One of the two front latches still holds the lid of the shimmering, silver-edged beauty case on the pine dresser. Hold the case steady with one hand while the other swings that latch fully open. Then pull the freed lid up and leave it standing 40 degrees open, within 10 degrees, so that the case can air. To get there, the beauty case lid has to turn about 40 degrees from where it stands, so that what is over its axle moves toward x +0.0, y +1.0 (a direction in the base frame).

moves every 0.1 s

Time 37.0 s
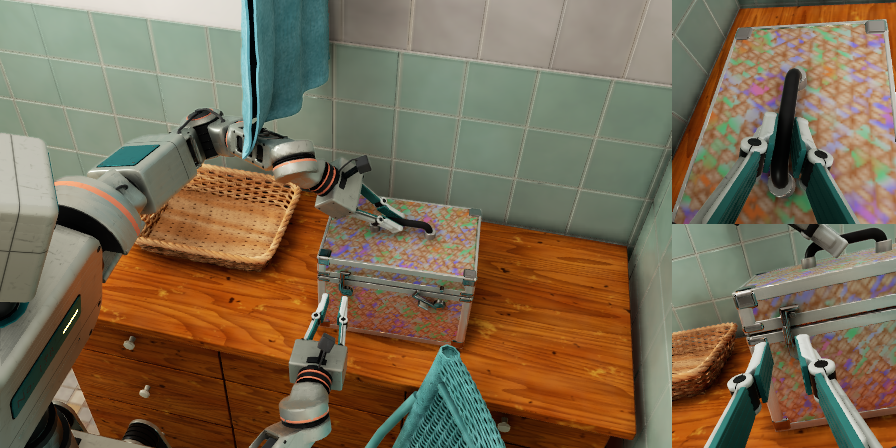C544 R501777480519505598598500481025e431782355 L532756519575565508481533407015e432742575

hold
hold
hold
hold
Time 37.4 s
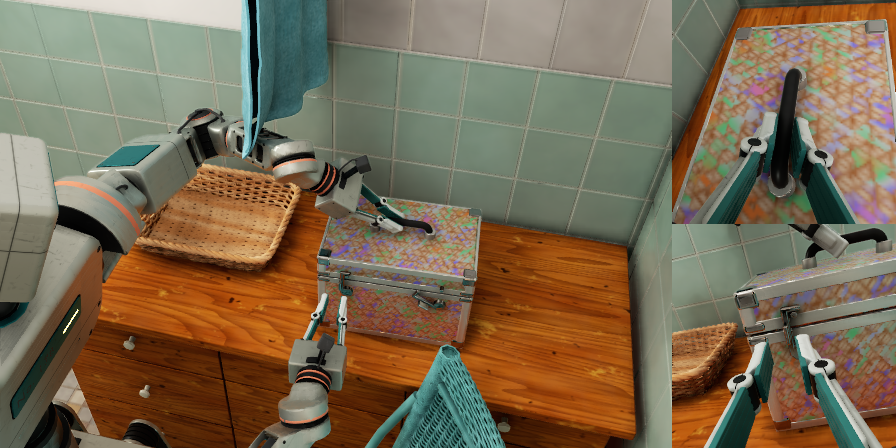C544 R501777480519505598598500481025e431782355 L532756519575565508481533407015e432742575

hold
hold
hold
hold
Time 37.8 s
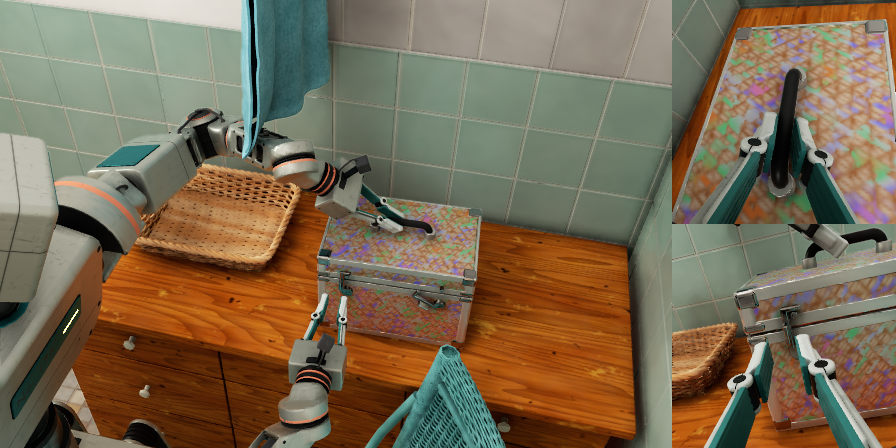C544 R501777480519505598598500480025e431782355 L532756519575565508481533407015e432742575

hold
hold
hold
hold
hold
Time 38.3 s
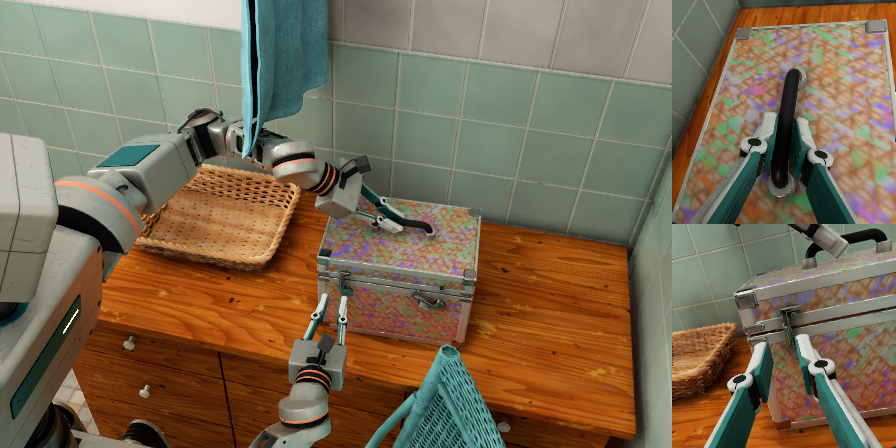C544 R501777480519505598598500480025e431782355 L532756519575565508481533407015e432742575

Re503495497
R499499500e507488492
Re510483490
Re510481489
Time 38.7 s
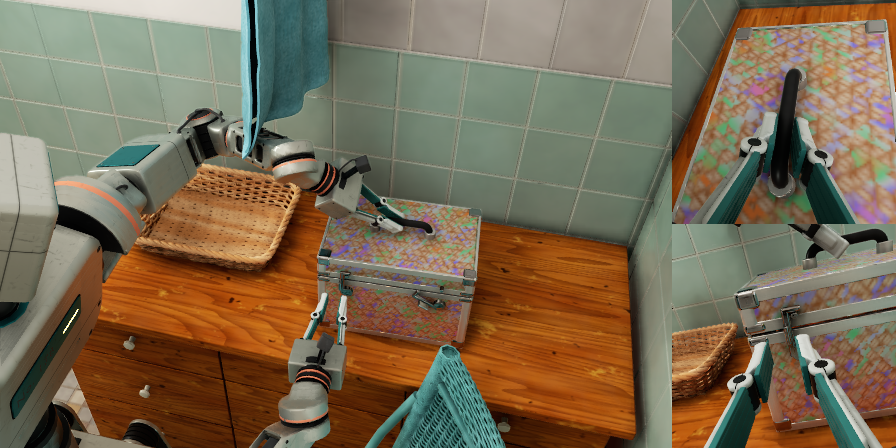C544 R501777480520505598598500480025e433779353 L532756519575565508481533407015e432742575

Re510481490
Re509481492
Re509482493
Re508483494
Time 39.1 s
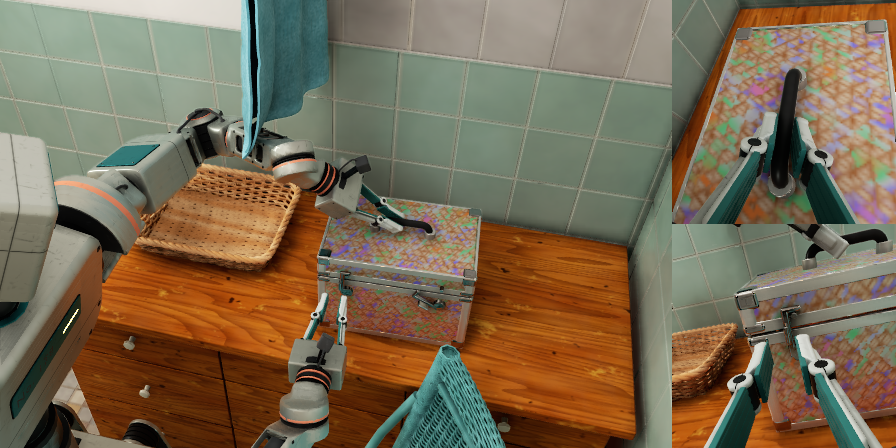C544 R501777480520505598598500480025e436773350 L532756519575565508481533407015e432742575

Re507484495
R501499504
R502498512 L497501498
R504498520
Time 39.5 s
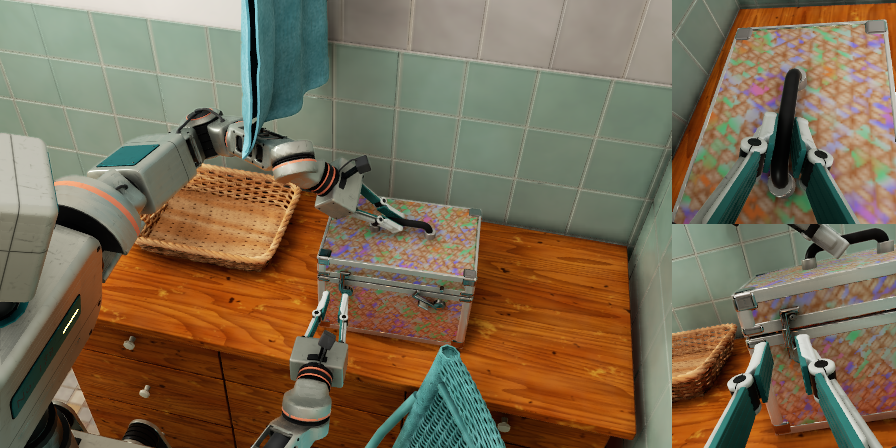C544 R502777482519505598598500481025e438769350 L532756519575565508481533407015e432742575

R505498526500501500500
R504499525e502495527
R503499520
R502499511
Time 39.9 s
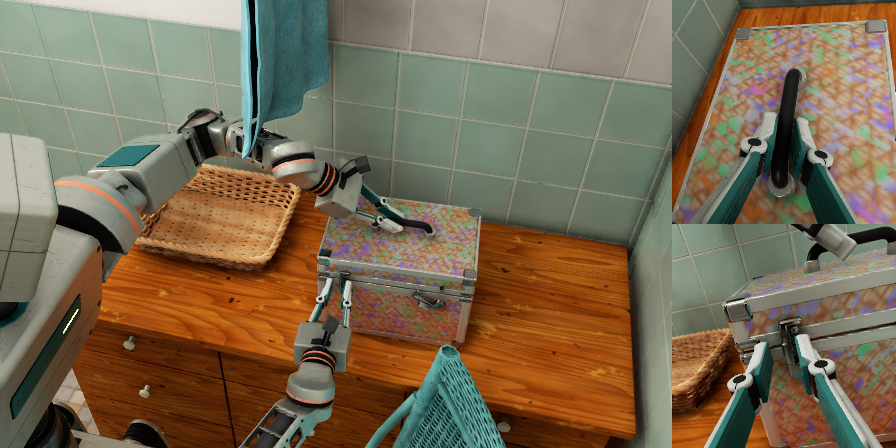C544 R504776490520505598598500480025e439767359 L532756519575565508481533408015e432742574

R501499505500500500500
hold
R499499500500500500475
hold
